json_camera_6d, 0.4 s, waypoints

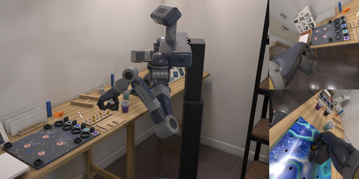R 125 -11 2483, 0 93 36, -65 27 -71, 16, tips 17 25 106, 18 69 107, 6 43 74, -10 40 66, -21 39 59. L -130 110 1533, 0 93 37, 99 4 -11, 15, tips 17 -26 107, 17 -68 108, 6 -44 74, -10 -40 66, -21 -39 60. Base. Camera 934, 0 -93 -36
{"right": {"position": [0.125, -0.011, 2.483], "rotation": [0.764, 0.236, -0.601, -0.645, 0.272, -0.714], "gripper": 0.016, "thumb": [0.017, 0.025, 0.106], "index": [0.018, 0.069, 0.107], "middle": [0.006, 0.043, 0.074], "ring": [-0.010, 0.040, 0.066], "little": [-0.021, 0.039, 0.059]}, "left": {"position": [-0.130, 0.110, 1.533], "rotation": [0.119, -0.364, 0.924, 0.993, 0.044, -0.111], "gripper": 0.015, "thumb": [0.017, -0.026, 0.107], "index": [0.017, -0.068, 0.108], "middle": [0.006, -0.044, 0.074], "ring": [-0.010, -0.040, 0.066], "little": [-0.021, -0.039, 0.060]}, "base": [0.000, 0.000, 0.000]}

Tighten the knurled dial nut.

{"right": {"position": [0.125, -0.012, 2.484], "rotation": [0.761, 0.237, -0.604, -0.649, 0.272, -0.710], "gripper": 0.009, "thumb": [0.018, 0.030, 0.105], "index": [0.018, 0.061, 0.106], "middle": [0.006, 0.043, 0.073], "ring": [-0.010, 0.040, 0.065], "little": [-0.021, 0.039, 0.059]}, "left": {"position": [-0.130, 0.110, 1.533], "rotation": [0.119, -0.363, 0.924, 0.993, 0.047, -0.109], "gripper": 0.016, "thumb": [0.017, -0.026, 0.107], "index": [0.017, -0.068, 0.108], "middle": [0.006, -0.044, 0.073], "ring": [-0.010, -0.040, 0.066], "little": [-0.021, -0.039, 0.060]}, "base": [0.000, 0.000, 0.000]}
